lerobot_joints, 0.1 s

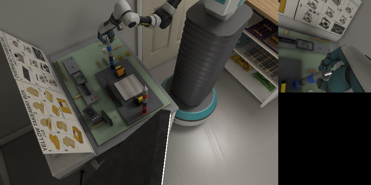R joints 39 8 86 -15 -95 34, 579 -353 1076, 0 1 -100, 73 -68 -1, 18, tips 14 27 124, 23 58 125, 5 63 124, -10 42 58, -21 40 53. Torso joints 447. Base. Camera 1094 392 1948, -38 -37 -85, -69 73 -1
{"j1.pos": 39.0, "j2.pos": 8.5, "j3.pos": 86.0, "j4.pos": -15.4, "j5.pos": -95.2, "j6.pos": 33.9, "grip.pos": 19, "thumb_x.pos": 14.4, "thumb_y.pos": 27.2, "thumb_z.pos": 123.8, "index_x.pos": 23.5, "index_y.pos": 58.1, "index_z.pos": 124.8, "middle_x.pos": 5.2, "middle_y.pos": 62.7, "middle_z.pos": 124.3, "ring_x.pos": -9.7, "ring_y.pos": 41.6, "ring_z.pos": 58.1, "little_x.pos": -21.4, "little_y.pos": 40.4, "little_z.pos": 52.6, "t1.pos": 446.5, "forward.pos": 0.0, "left.pos": 0.0, "turn_left.pos": 0.0}

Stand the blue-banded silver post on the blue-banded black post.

{"j1.pos": 44.9, "j2.pos": 3.8, "j3.pos": 72.9, "j4.pos": -32.1, "j5.pos": -101.5, "j6.pos": 58.3, "grip.pos": 3, "thumb_x.pos": 16.4, "thumb_y.pos": 41.2, "thumb_z.pos": 120.8, "index_x.pos": 22.5, "index_y.pos": 53.1, "index_z.pos": 123.8, "middle_x.pos": 6.2, "middle_y.pos": 57.7, "middle_z.pos": 123.3, "ring_x.pos": -9.7, "ring_y.pos": 41.6, "ring_z.pos": 61.1, "little_x.pos": -21.4, "little_y.pos": 40.4, "little_z.pos": 54.6, "t1.pos": 446.5, "forward.pos": 0.0, "left.pos": 0.0, "turn_left.pos": 0.0}
